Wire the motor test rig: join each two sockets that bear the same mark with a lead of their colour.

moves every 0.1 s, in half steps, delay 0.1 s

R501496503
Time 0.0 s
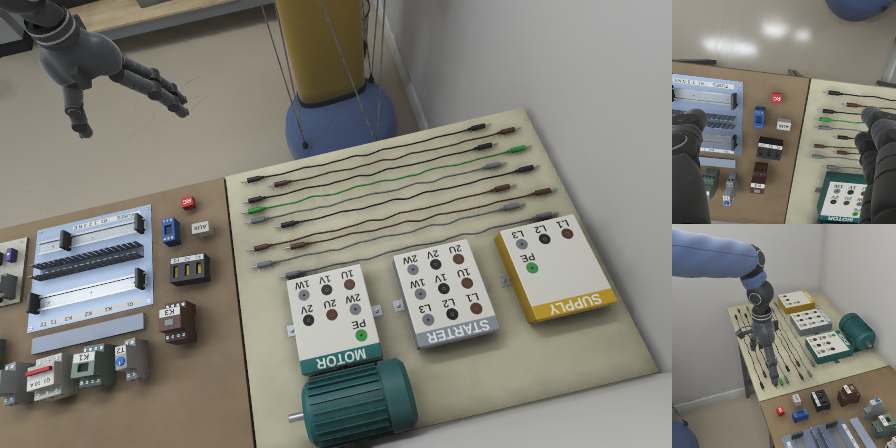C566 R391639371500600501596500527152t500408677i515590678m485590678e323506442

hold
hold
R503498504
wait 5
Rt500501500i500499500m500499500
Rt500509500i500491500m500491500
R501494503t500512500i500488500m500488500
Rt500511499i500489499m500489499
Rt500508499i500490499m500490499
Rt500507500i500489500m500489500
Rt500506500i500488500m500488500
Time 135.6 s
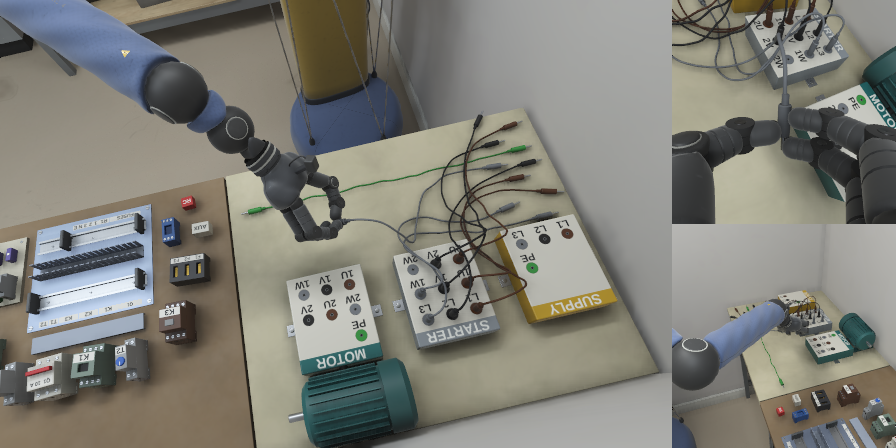C566 R482679332557576469474481405003t500486660i515513661m485509659e342585413

R436528529517474553500
R435532526515472552500
R437542527516472550500
R440552526517472548500
R449564522514476542500e582494458
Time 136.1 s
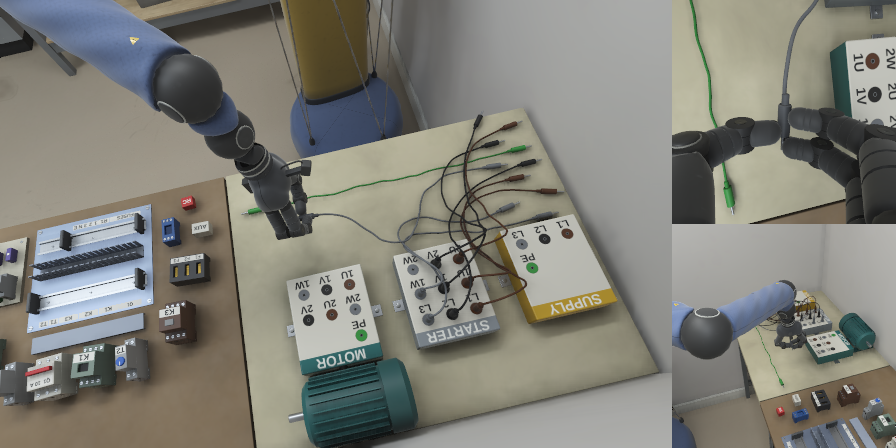C566 R464688339524597490505488401003t500486660i515513661m485509659e355574404

R463570518511482534500e577508464
R476566514506488522500e558522473
R489552508502494513500e535522487
R496526503
R501506503
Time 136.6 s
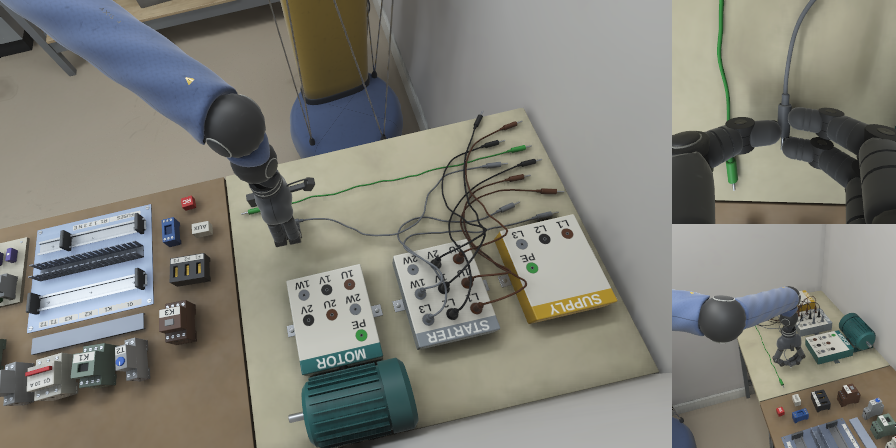C566 R454705343501600500521500402003t500486660i515513661m485509659e369576398

hold
hold
R502502501
R503510499
R502514501
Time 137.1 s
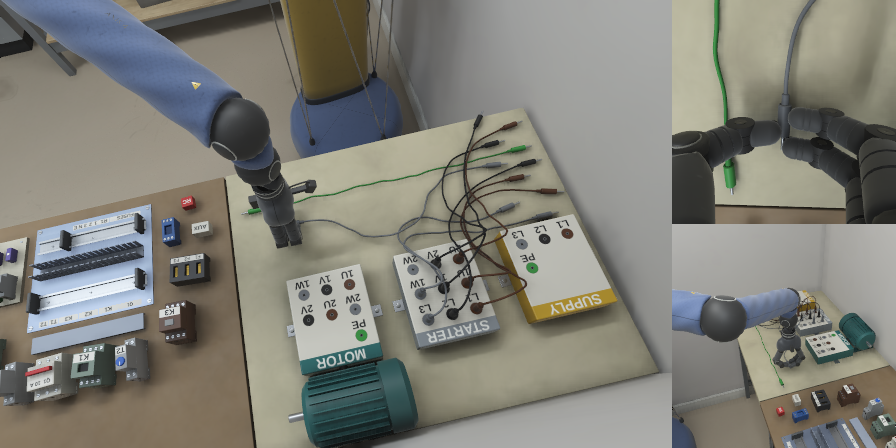C566 R454706343500600500521500402003t500486660i515513661m485509659e370576397

R501514503m500496497
R501510503
R501506503t500506496i500494497m500497498
Rt500502499i500498499m500499500
Rt500499500i500501500m500501501
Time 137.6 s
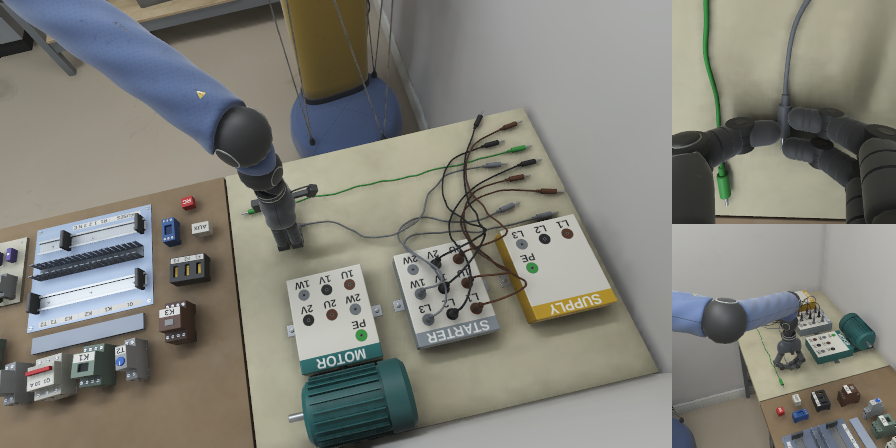C566 R454710343500600500521500402003t500486660i515513661m485509659e371579397

Rt500498500i500503500m500502500
Rt500496500i500504500m500504500
Rt500495500i500505500m500505500
Rt500492500i500507500m500510501
Rt500494500
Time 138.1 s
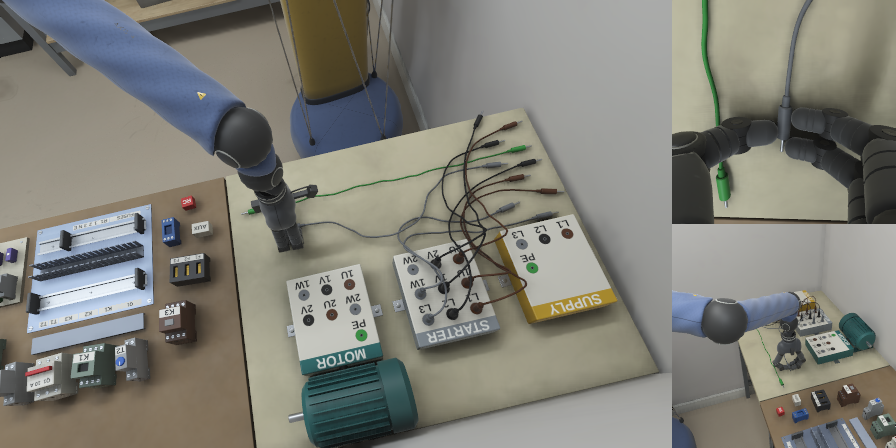C566 R454711343500600500521500402010t500482659i515517661m485513659e371579397

hold
Rt500500499m500503500
hold
Ri500500499
hold
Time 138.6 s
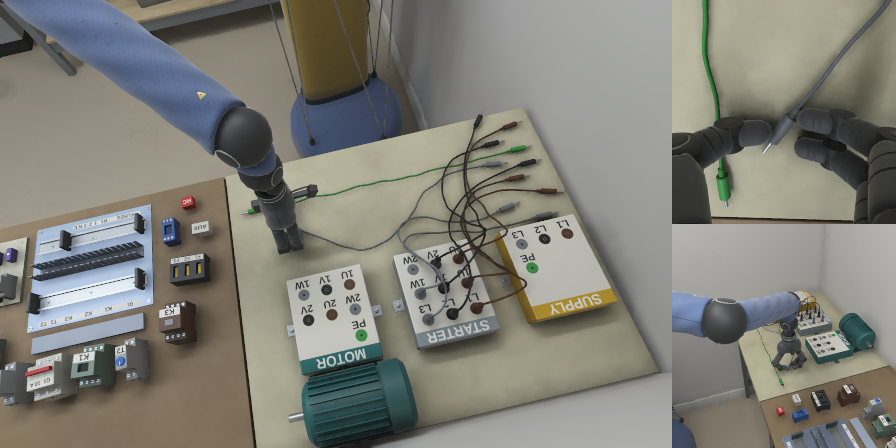C566 R454710343500600500521500402022t500477659i515522661m485521660e371579397

R507490504
R512484507
R518480508
R521482507
R523486508
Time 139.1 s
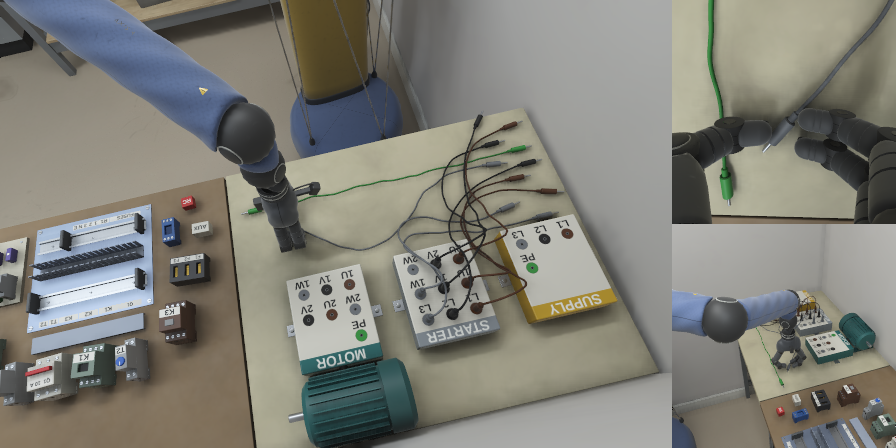C566 R456708343500600500521500402022t500477658i515522660m485521660e372578397

R521490507
R513492505
hold
hold
hold
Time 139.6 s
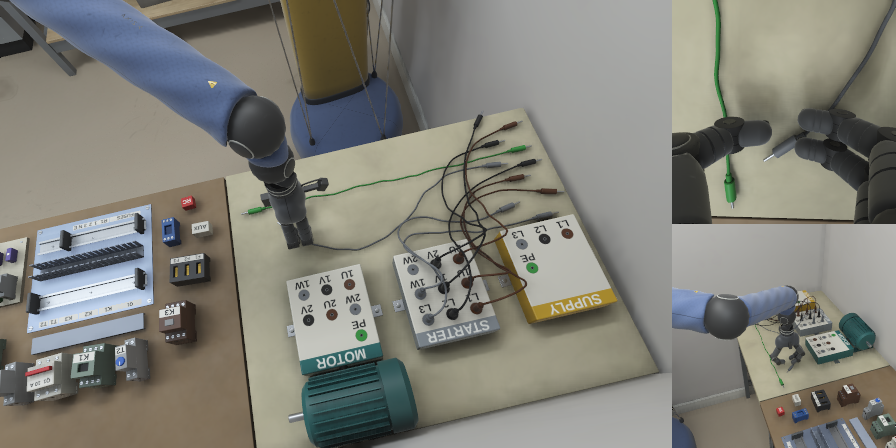C566 R460706344500600500521500402022t500477658i515522660m485521660e374578396

hold
R503498504
hold
R499496502500506500500
R496494498500514500500
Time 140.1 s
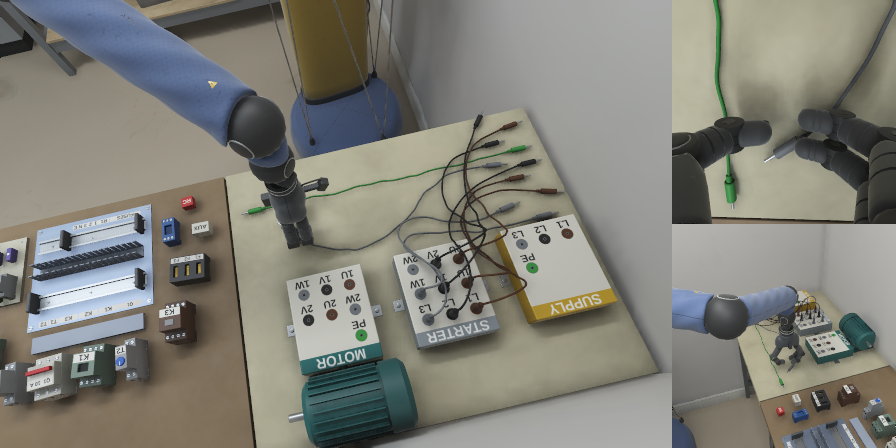C566 R460707344500600500521500402022t500477658i515522660m485521660e374578396

R494494494500522500500e500506500
R493496492500530500500e499502502
R491496491500536500500
R490494490500538500500
R489496492500538500500
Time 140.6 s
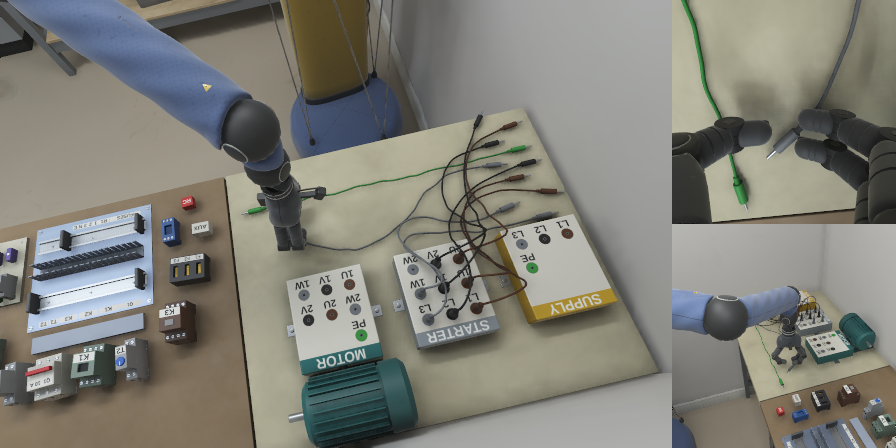C566 R458706342500600500499500400022t500477658i515522660m485521660e373578396

R489496492500538500500
R490502492500534500500
R492510493500528500500
R496516495500518500500
R498518499
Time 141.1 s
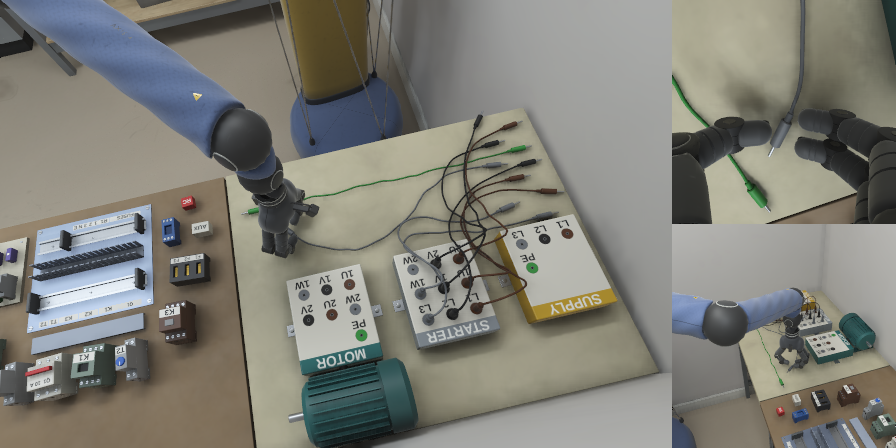C566 R455707339500600500468500405022t500477658i515522660m485521660e372582397

R501516503e508508498
R503512504
R504504502
R501502503
Rt500504500i500496500m500496500
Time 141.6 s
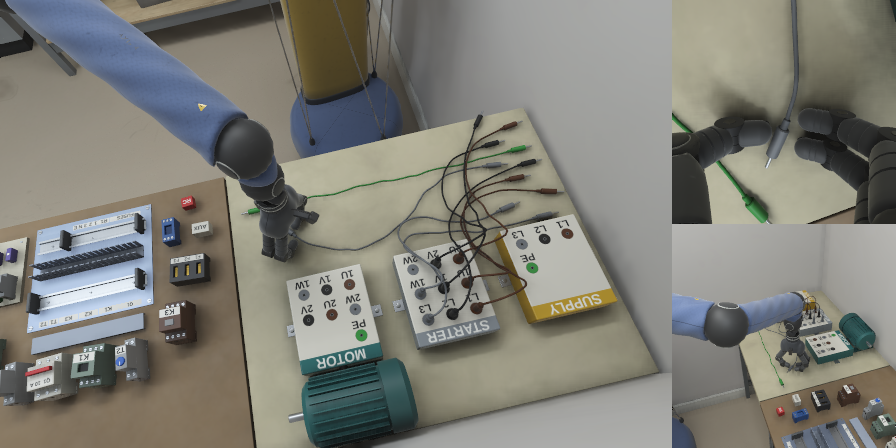C566 R455711339500600500465500406022t500477658i515522660m485521660e373583397

hold
Rt500504501i500496501m500496501
Rt500503501i500496501m500496501
Rt500503501i500496501m500496501
R500500504t500503500i500495500m500495500
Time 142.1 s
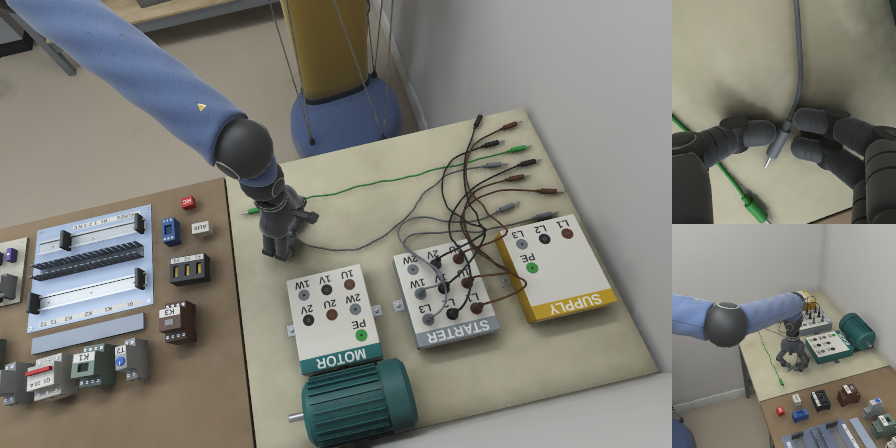C566 R455711339500600500465500406013t500482658i515517660m485517660e373583397

Rt500504500i500495500m500495500
Rt500504500i500495500m500495500
Rt500500499i500499500m500499500
Rt500503498i500497498m500498499
Rt500505497i500495497m500496498
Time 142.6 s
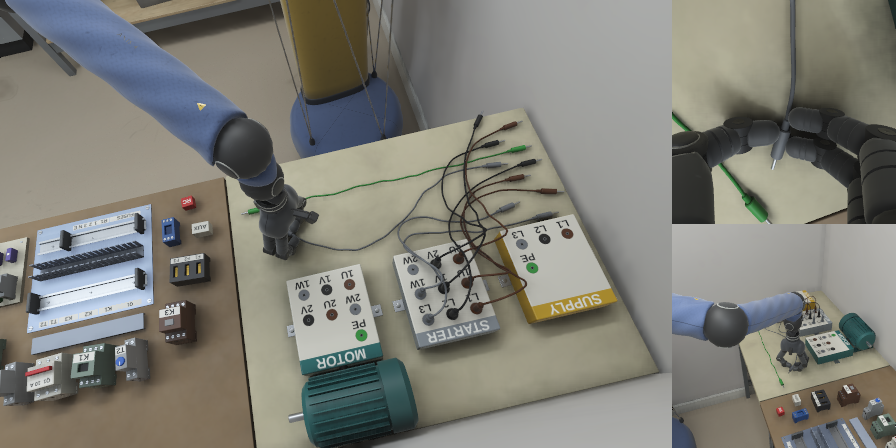C566 R455711339500600500465500406007t500484659i515513661m485512660e373583397

Rt500506497m500495498
Ri500495498
R500500504500502500500
hold
hold
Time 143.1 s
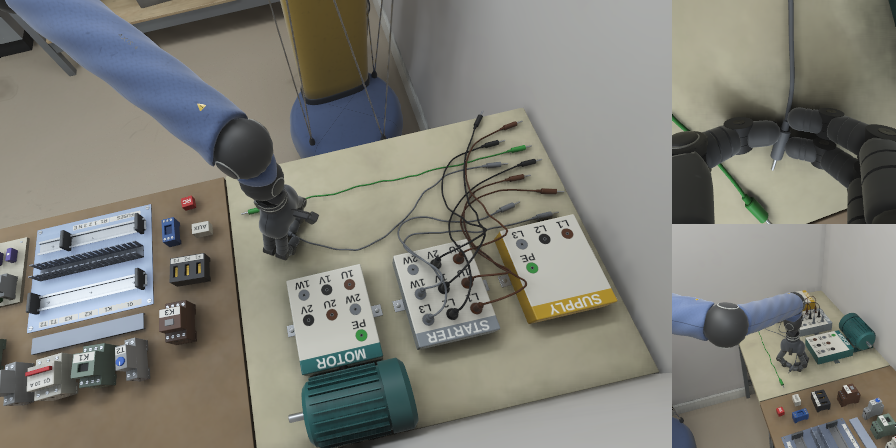C566 R455711339500600500464500407005t500485658i515513660m485512660e373583397

R503476504t500507496i500494497m500494497
R509450500500500496500t500513493i500489495m500489495
R523422495498502483500t500518488i500484491m500485491
R535410490498502471500t500515491i500487493m500487493e455478516
R548410483495504463500t500514492i500488494m500488494e446486523
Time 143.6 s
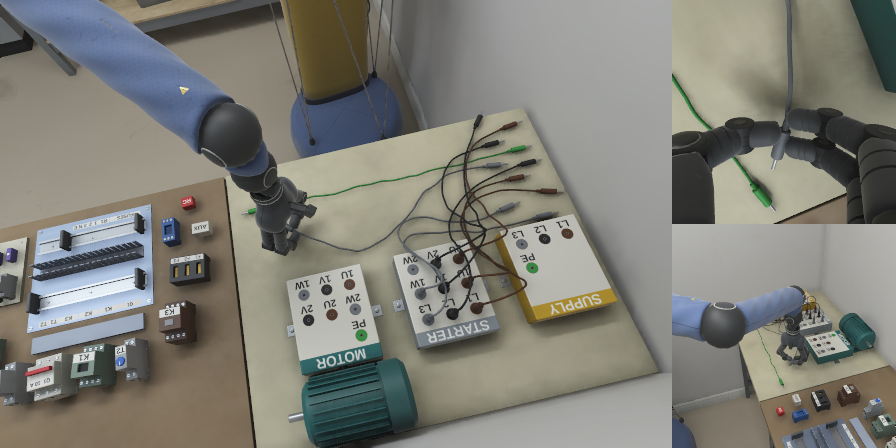C566 R458701338508600499463502407003t500486658i515511660m485511660e369580398

R559420480495506456500t500515491i500487493m500487493e441504529
R566436479490506451500t500513492i500488494m500488494e435524535
R568444476487508449500t500511494i500490495m500490495e436534538
R567454477484508450500t500509495i500492496m500492496e443544537
R569462478480510448500t500507497i500494497m500493497e444550540
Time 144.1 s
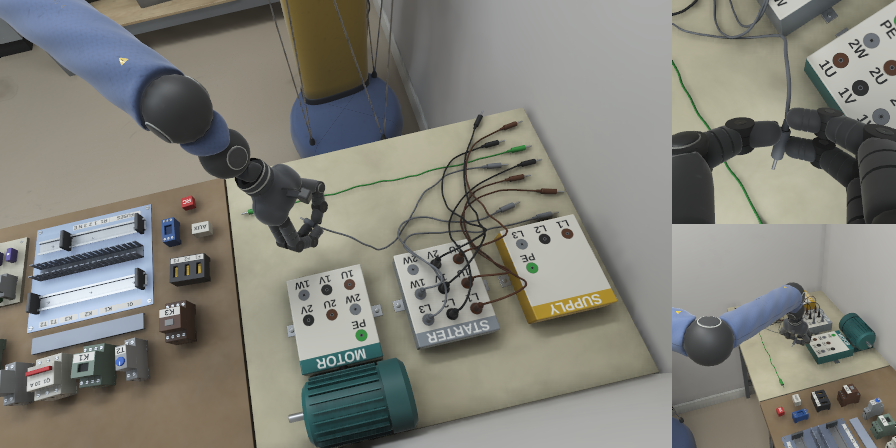C566 R475683332545589490461510408003t500486658i515511660m485511660e354581405

R572468478476512448500t500505498i500495498m500495498e451560539
R572476478472512451500t500503498i500497498m500497498
R572482478471514452500
R572488480469516453500
R573492479465518456500t500505498i500496498m500496498
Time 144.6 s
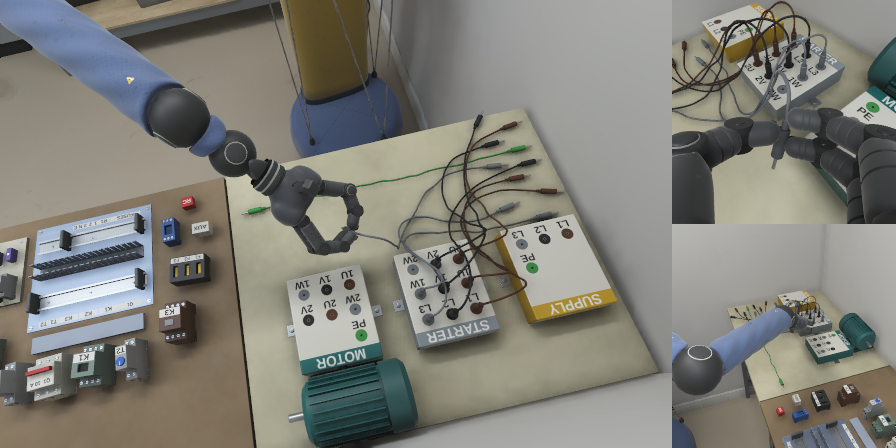C566 R495676325574559468456508411005t500485659i515512660m485512660e344595414

R573496479464518457500m500495498e523592513
R578504479463520459500i500495498
R576514478463522464500t500506497
R573532479467522468500
R567544477473518474500t500507496i500494497m500494497
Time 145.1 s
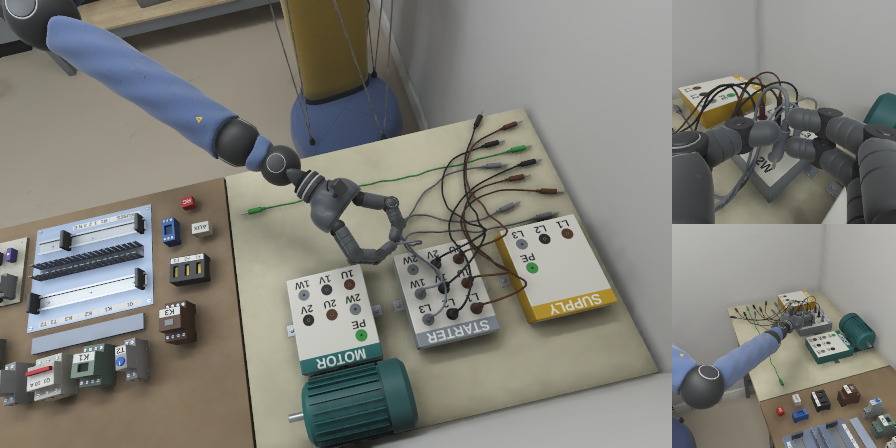C566 R514676317580520444443498418004t500485659i515512661m485512661e352618416

R551548482482512483500e580586500
R535542487489508492500e562556500
R516526495t500504498i500496498m500496498e536532501
Re515516501
R501500503498502499500
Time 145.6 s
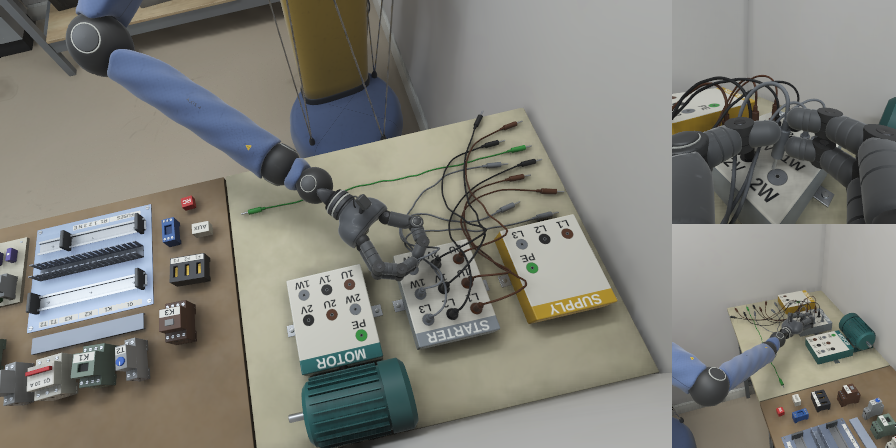C566 R524685313577505437437495423004t500485659i515512661m485512661e368636416

Rt500504498
hold
hold
hold
R501498503496500503500
R501500503493500505500
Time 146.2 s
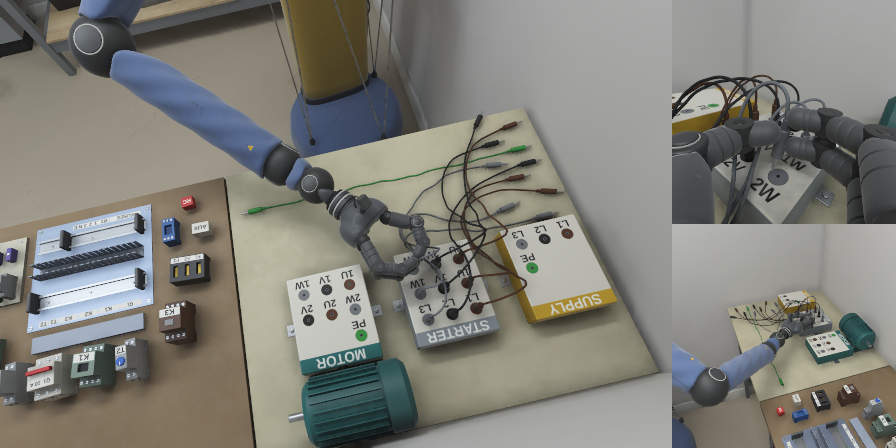C566 R524685313577505436436495423004t500485659i515512661m485512661e369637416

R501500503489500508500
R501498503489500508500
R500498504489500508500
R500500504489500508500
hold
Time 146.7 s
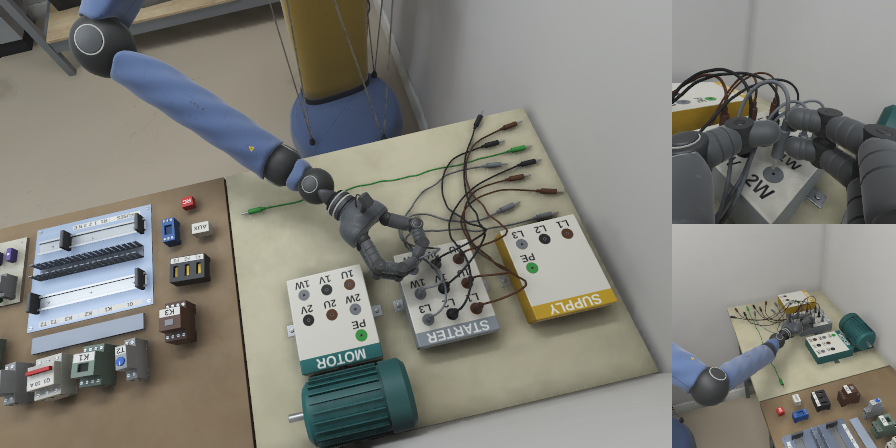C566 R524686313577504436437485424004t500485659i515512661m485512661e369637416

hold
hold
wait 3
R500502504
R500506504
R503508504
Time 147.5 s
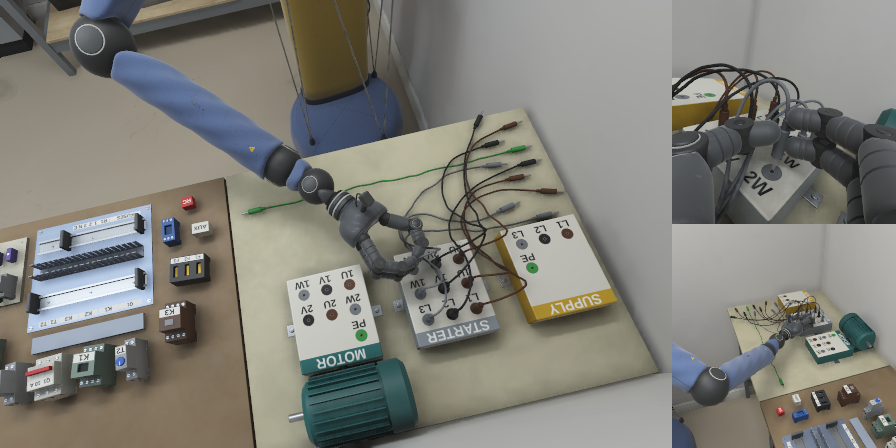C566 R523687313577503436437482424004t500485659i515512661m485512661e369637416

R504504500
R504504502e509500496
R501502503
R500500504
hold
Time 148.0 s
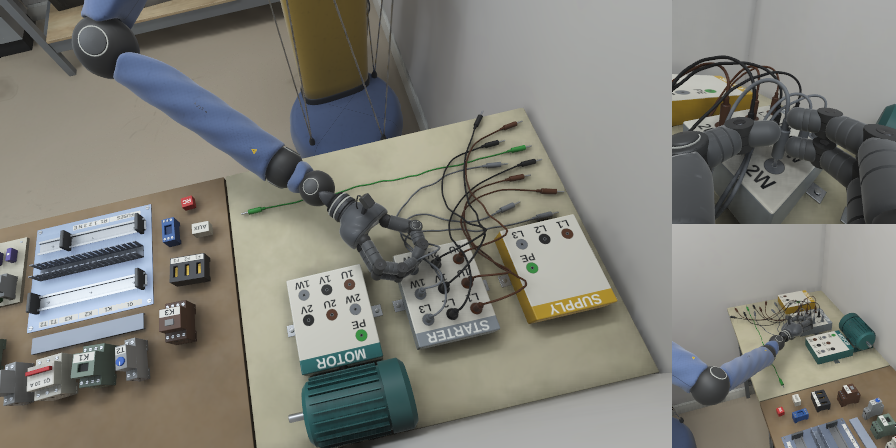C566 R524689313577503436437482424004t500485659i515512661m485512661e370638416

hold
Rt500505497i500495497m500495497
Rt500506497m500494497
hold
Rt500507496i500494497
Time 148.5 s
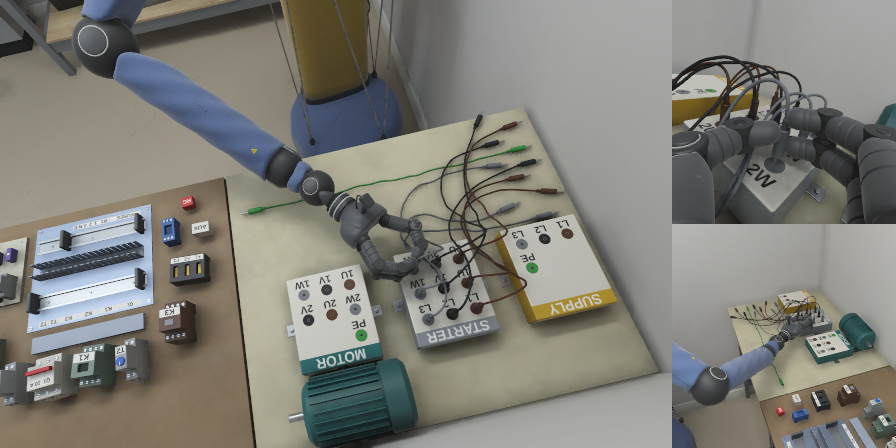C566 R524689313577503436437482424004t500485659i515512660m485512661e370638416

Rm500493497
R501500503t500508496i500493497m500493496
R501504503500498500500
R501508503t500508495i500493496m500492496
R501510503500498500500
